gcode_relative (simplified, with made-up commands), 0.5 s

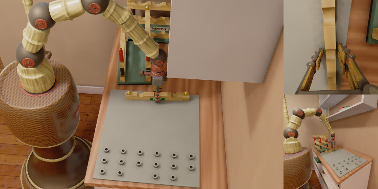R 595 155 33, 0 0 -100, -19 98 0, 42. Base. Camera 780 -1079 1484, -14 64 -76, 98 21 -1

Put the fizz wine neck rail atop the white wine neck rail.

G91 G1 X0.7 Y0.1 Z0.3 A-0.1 B0.1 C0.0 S1.9
